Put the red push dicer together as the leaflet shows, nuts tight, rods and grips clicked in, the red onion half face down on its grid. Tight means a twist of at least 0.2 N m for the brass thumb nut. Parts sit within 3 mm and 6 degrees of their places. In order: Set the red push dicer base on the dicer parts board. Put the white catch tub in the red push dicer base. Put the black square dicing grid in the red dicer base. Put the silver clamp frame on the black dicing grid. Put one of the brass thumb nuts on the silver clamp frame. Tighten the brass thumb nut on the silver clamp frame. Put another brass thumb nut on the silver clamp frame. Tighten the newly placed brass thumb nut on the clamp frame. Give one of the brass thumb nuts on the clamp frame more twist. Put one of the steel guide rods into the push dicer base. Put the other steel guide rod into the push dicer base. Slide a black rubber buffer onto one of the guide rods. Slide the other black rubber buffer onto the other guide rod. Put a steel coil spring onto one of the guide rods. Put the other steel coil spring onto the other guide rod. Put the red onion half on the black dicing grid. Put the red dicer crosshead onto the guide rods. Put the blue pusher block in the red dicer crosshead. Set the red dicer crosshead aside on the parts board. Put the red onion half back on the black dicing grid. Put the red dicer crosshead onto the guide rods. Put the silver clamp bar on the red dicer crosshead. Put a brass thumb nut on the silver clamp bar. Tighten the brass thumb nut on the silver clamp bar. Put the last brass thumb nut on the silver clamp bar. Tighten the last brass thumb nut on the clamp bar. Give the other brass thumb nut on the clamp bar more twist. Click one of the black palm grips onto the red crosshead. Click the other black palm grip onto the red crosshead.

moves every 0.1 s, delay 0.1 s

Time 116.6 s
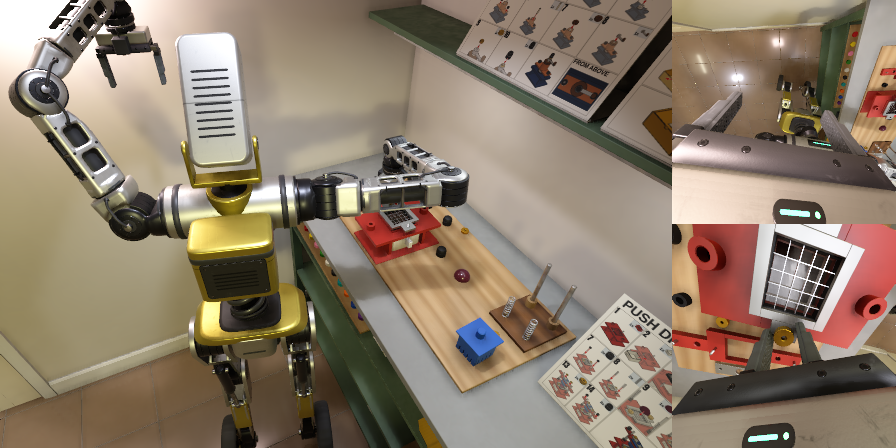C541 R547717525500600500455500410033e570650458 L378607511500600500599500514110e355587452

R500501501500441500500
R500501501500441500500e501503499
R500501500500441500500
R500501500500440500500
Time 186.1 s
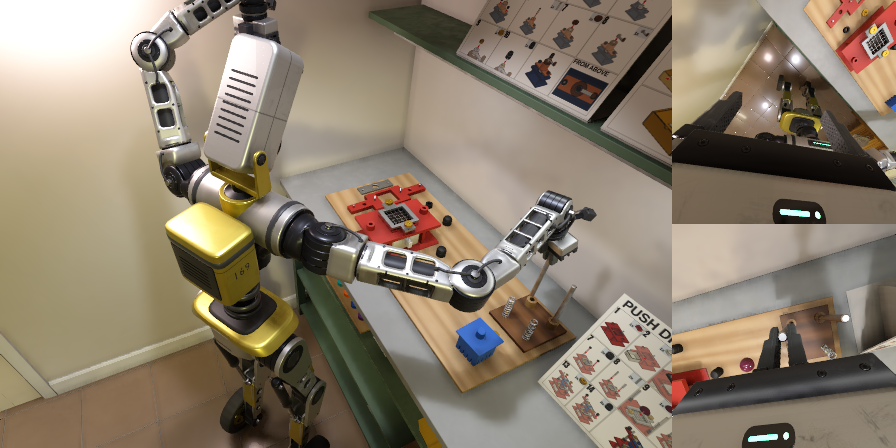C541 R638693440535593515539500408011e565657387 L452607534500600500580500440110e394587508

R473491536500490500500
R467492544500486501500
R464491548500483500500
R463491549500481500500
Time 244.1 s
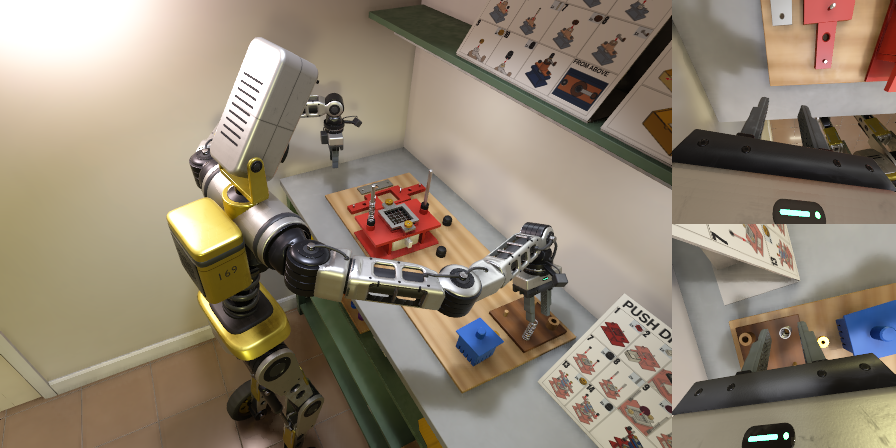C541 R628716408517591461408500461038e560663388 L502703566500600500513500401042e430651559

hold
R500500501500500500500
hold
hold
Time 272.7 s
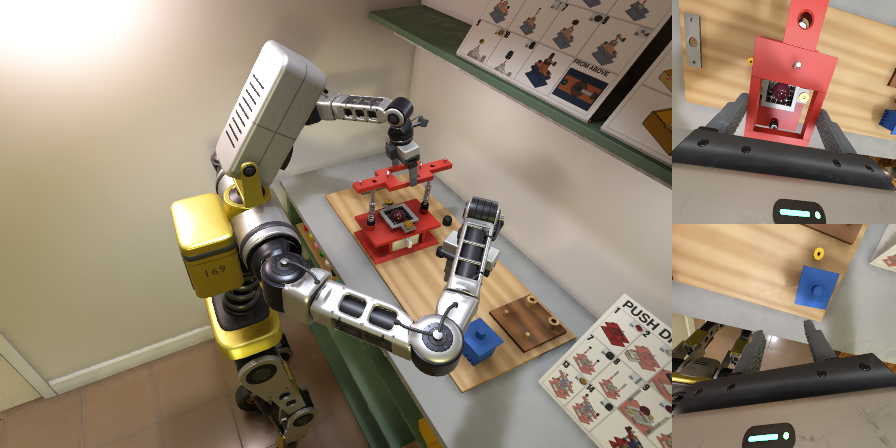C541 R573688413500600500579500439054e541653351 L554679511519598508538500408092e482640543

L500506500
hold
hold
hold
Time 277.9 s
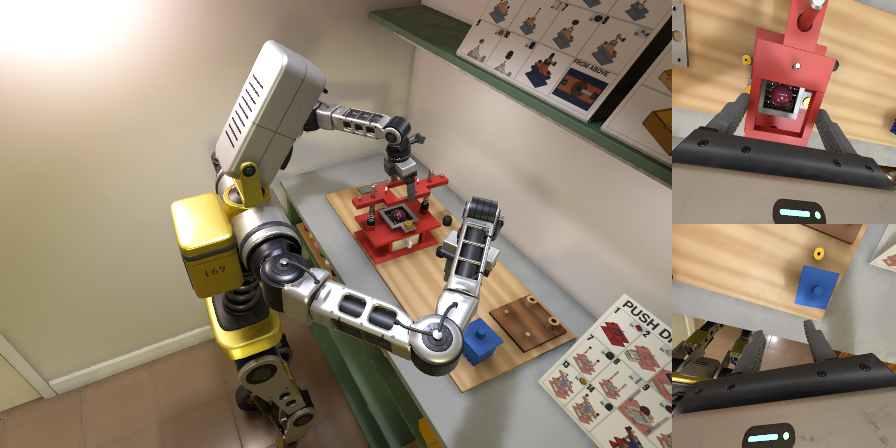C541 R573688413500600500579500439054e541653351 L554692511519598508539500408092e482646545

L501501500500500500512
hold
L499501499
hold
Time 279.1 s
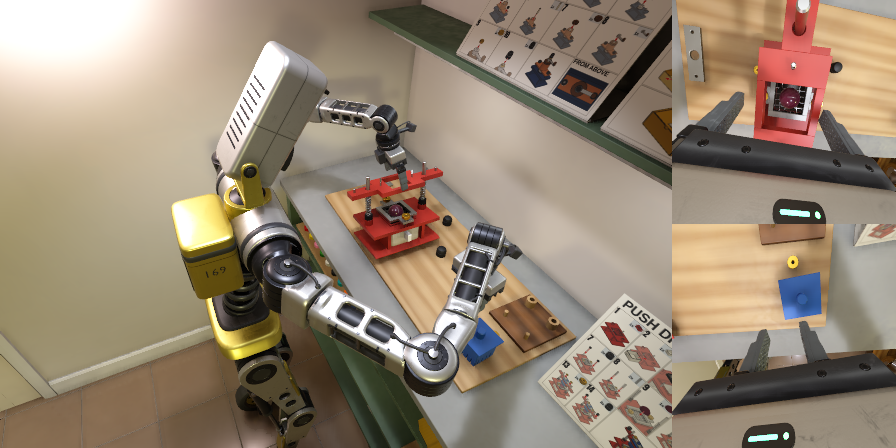C541 R583701407514599506541500409042e536658344 L547686526532595505524497403105e466645556

R519526490503532489500 L471505556504521489500
R520527487502530490500 L477512544503520490500
R516524489501521493500 L485525529502517491500
R510519493501511496500 L492533517502513492500
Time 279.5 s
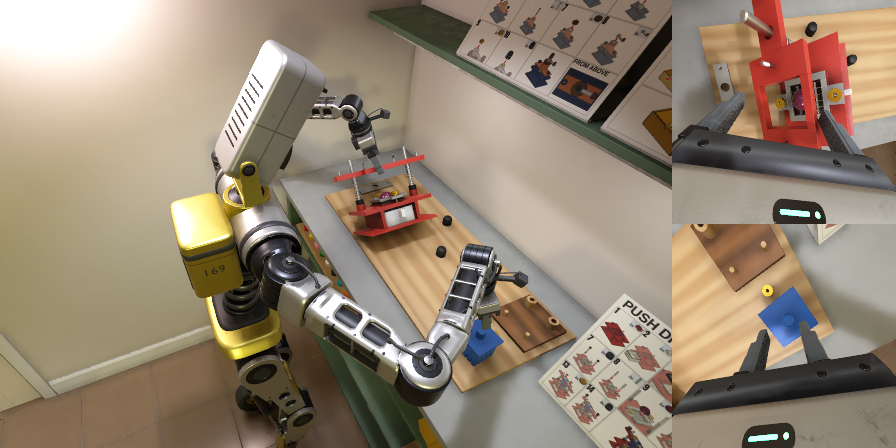C541 R591712403529596500501500400042e535662343 L537691545548588497496499400104e442652564

R505512497500504498500 L497532507501508495500
L499525502500505498500
L500514500500502499500
hold
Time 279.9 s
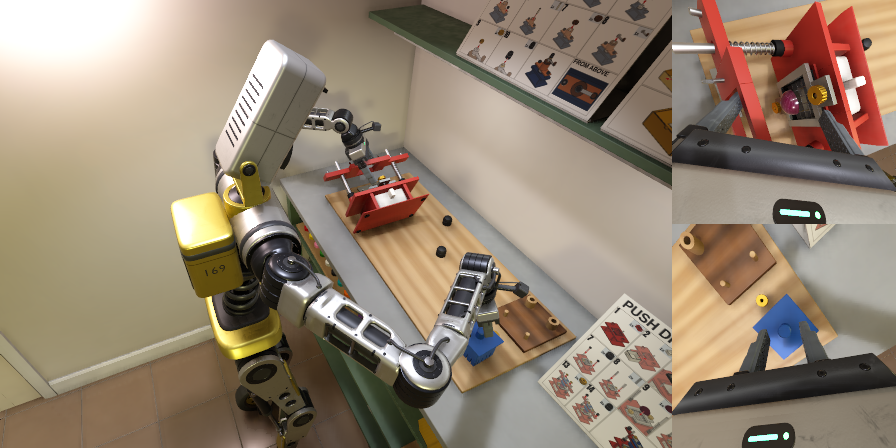C541 R592715403531595499497500400042e535663343 L536702549552585494489500401105e436656564

hold
hold
hold
hold
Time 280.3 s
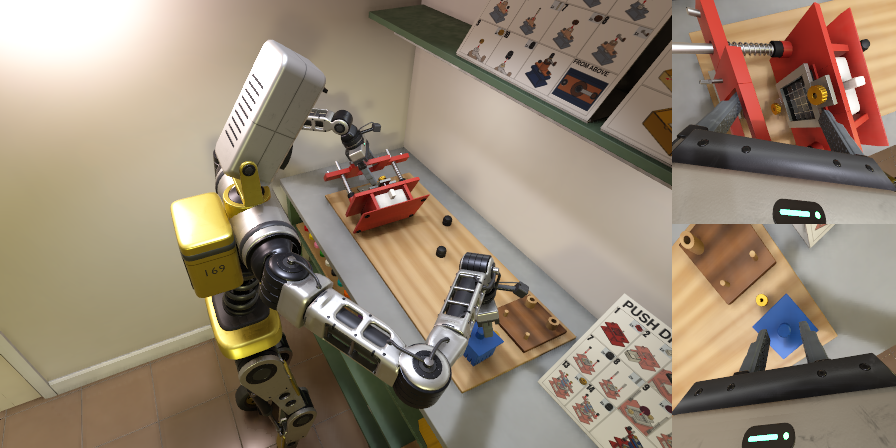C541 R592715402531595499497500400042e535663343 L536702549552585495489500401105e437656564

hold
R500506500
R499512501
R500516501
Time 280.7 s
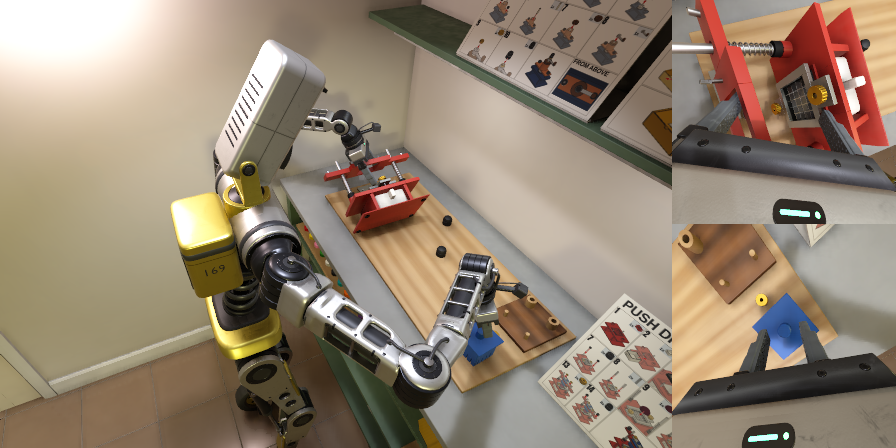C541 R591717402531595499497500400042e535664343 L536702549552585495489500401105e437656564

R501515500
R500514499
R500512499
R500509499
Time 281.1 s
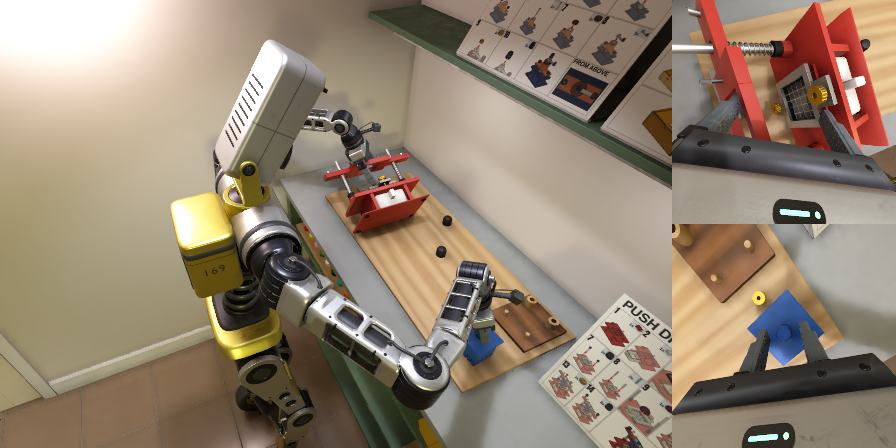C541 R592723403531595499497500400042e535666343 L536702549552585495489500401105e437656564

R500506499
R501503500
R501502500
hold
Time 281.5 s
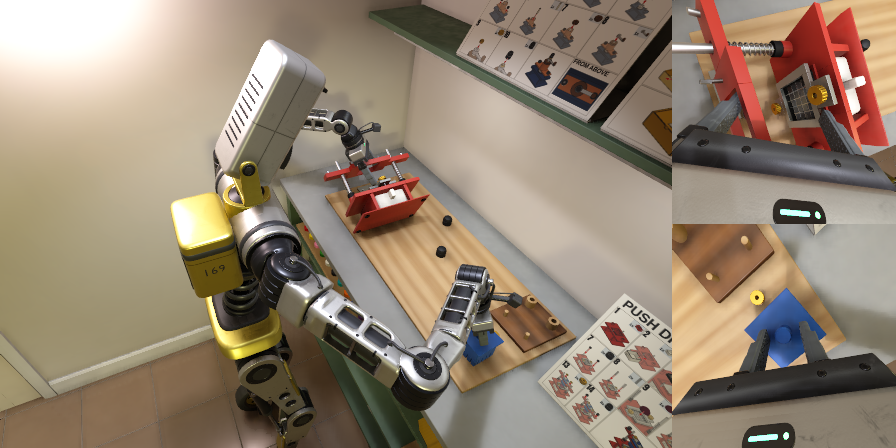C541 R592725403531595499497500400042e535666343 L536702549552585495489500401105e437656564

hold
R500500499500500500460
R500500499500500500460
R500500499500500500460
R500500499501500501490
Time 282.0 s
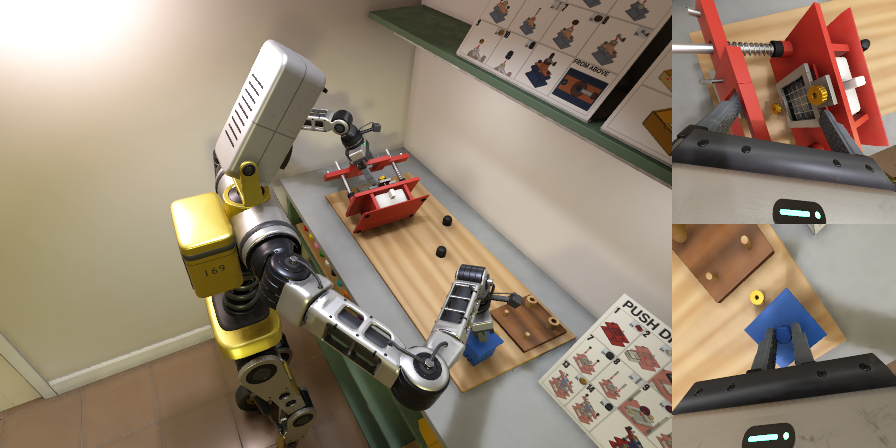C541 R592725403531595499497500400021e535666343 L536702549552585495489500401105e437656564

R500498500501500501490
R499490505500500500490
R497479513500499499500e506492506
R492473526500495500500e510489511
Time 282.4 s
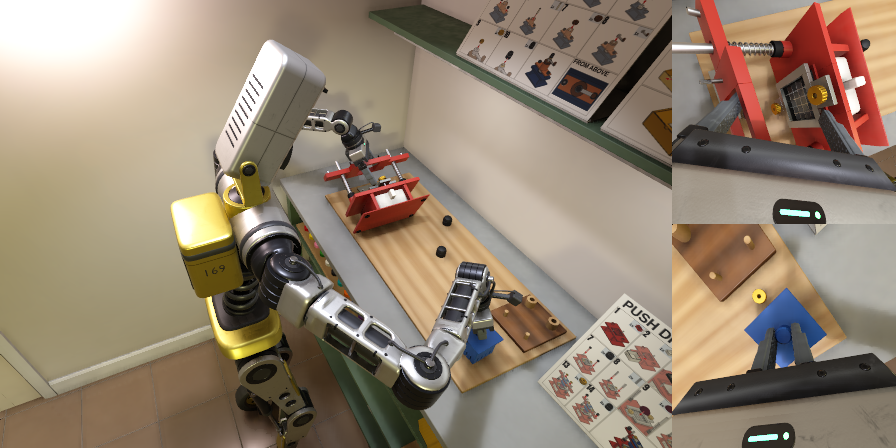C541 R591720405531595499498500400021e536665344 L536702548552585495489501401105e437656564

R487471539500489500500e513493518 Le502496500
R484469547500485500500e515496524
R483468551500483500500e516493527
R483467552500480500500e516490530
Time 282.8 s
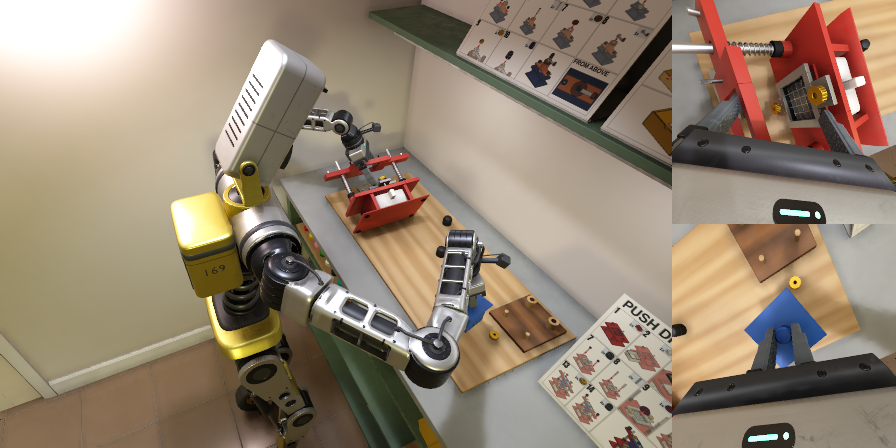C541 R584707424530595505518500402021e542662354 L536702548552585495489501401105e437655564

R483467552500479500500e515490533
R482467552501478500500e514488537
R482467552501477500500e512486538
R482467552501476500500e510485541
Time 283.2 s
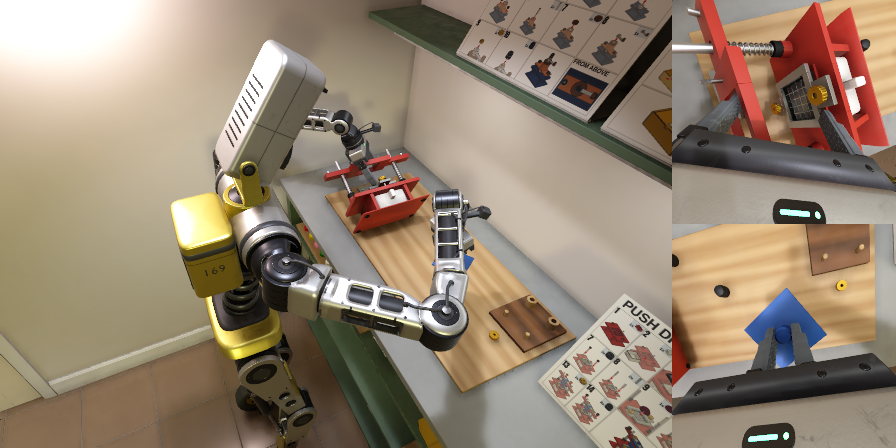C541 R576693447527595515549500413021e548656370 L536703549552585495489500401105e437655564

R482467552500476500500e507484542 Le502500500
R482467552500476499500e504483543
R482467552501476499500e501483546
R481467552501476500500e497482546
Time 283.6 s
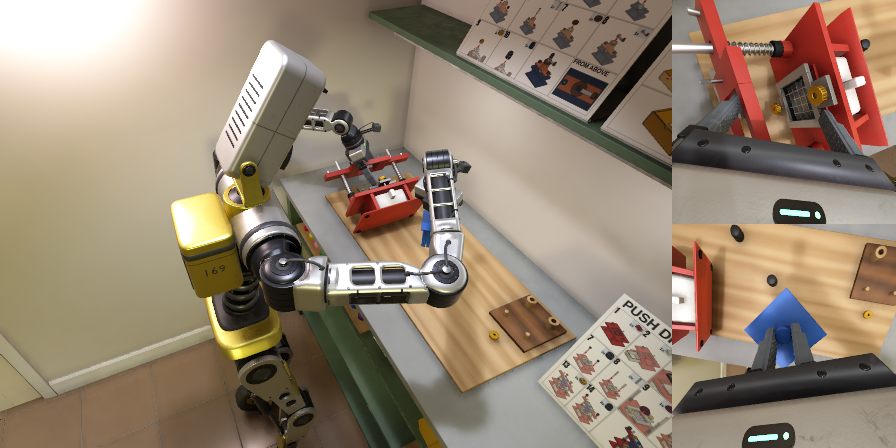C541 R569679470520595523577500436021e550649389 L536702548552585495489500401105e437655564

R481467552501477500500e493481549
R481468552501478500500e488478549
R481470552501479500500
R482477551501482499500
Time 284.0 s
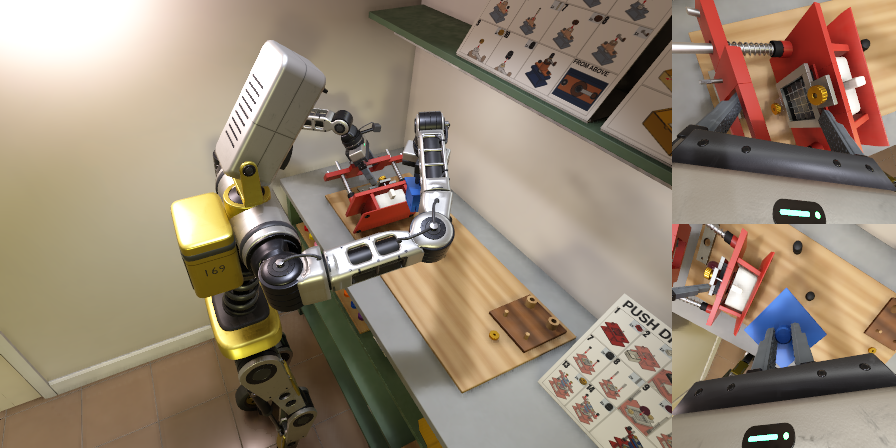C541 R560665493510595529594501465021e545640411 L536703549552585495489500401105e437655564

R483484548501484499500
R486498538500488499500
R490512527500491500500
R496520514501495500500
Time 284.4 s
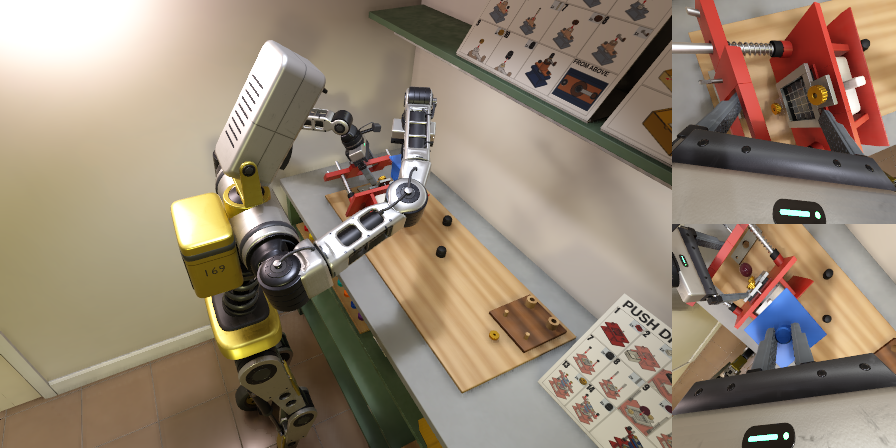C541 R553664511504595530599500484021e536638428 L536703549552585495489500401105e437655564

R500521504501497500500
R501513499
R501504498
hold
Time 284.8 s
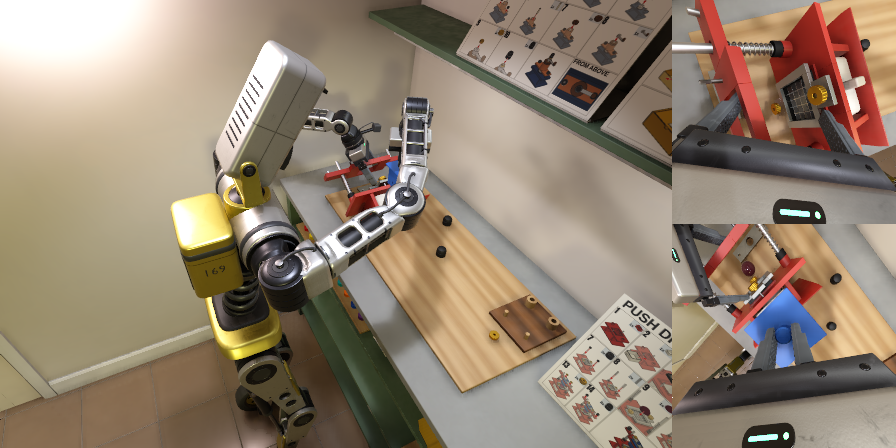C541 R553670512504595531599500487021e537641428 L536702548552585495489500401105e437655564

hold
R505499487 L502499494500502500460
R511499473 L502499494500502500460
R518500459e521505462 L502499493499502500460
R520500451e521505453 L501500493499501500475
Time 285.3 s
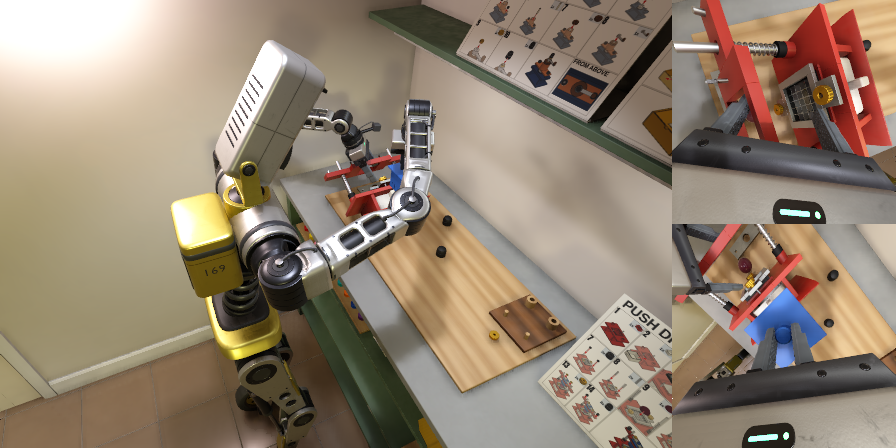C541 R556670505504595531599500487021e542643418 L537702548552585494488500401065e437656564

R522499446
R523499442 L500499497500500501500
R523502440 L501498497501498502500
R522504440 L502496496501495504500
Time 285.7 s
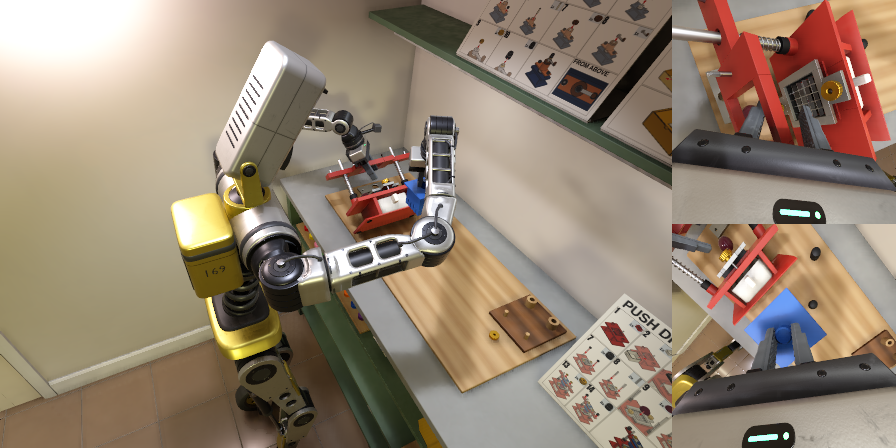C541 R566670481504595531599500487021e549647396 L536703548551586494489500401045e438656564

R521506440 L503495496501492506500
R521507441e499507451 L504494496500490508500
R518507446e496505456 L505492496500488510500
R516505453e494506463 L505491496500486510500
